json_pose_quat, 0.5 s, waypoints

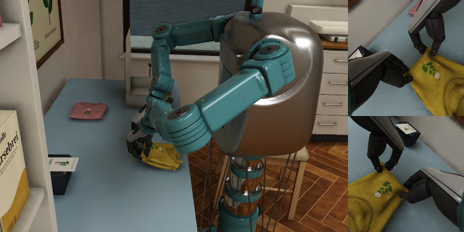R 386 -33 48, -23 16 -96, 96 19 -20, 4, tips 16 40 123, 21 58 125, 4 58 125. L 394 65 47, -25 -11 -96, -92 33 20, 3, tips 17 -39 123, 21 -58 125, 5 -56 125. Base. Camera 372 1104 710, -7 -90 -44, -100 5 5
{"right": {"position": [0.386, -0.033, 0.048], "rotation": [0.139, -0.637, -0.758, 0.014], "gripper": 0.004, "thumb": [0.016, 0.040, 0.123], "index": [0.021, 0.058, 0.125], "middle": [0.004, 0.058, 0.125]}, "left": {"position": [0.394, 0.065, 0.047], "rotation": [0.136, 0.578, -0.804, -0.026], "gripper": 0.003, "thumb": [0.017, -0.039, 0.123], "index": [0.021, -0.058, 0.125], "middle": [0.005, -0.056, 0.125]}, "base": [0.000, 0.000, 0.000]}

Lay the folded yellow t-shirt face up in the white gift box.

{"right": {"position": [0.385, -0.033, 0.060], "rotation": [0.136, -0.637, -0.759, 0.012], "gripper": 0.000, "thumb": [0.017, 0.054, 0.118], "index": [0.021, 0.046, 0.121], "middle": [0.005, 0.051, 0.122]}, "left": {"position": [0.393, 0.065, 0.058], "gripper": 0.000, "thumb": [0.017, -0.054, 0.118], "index": [0.020, -0.046, 0.120], "middle": [0.005, -0.050, 0.122]}, "base": [0.000, -0.001, 0.000]}
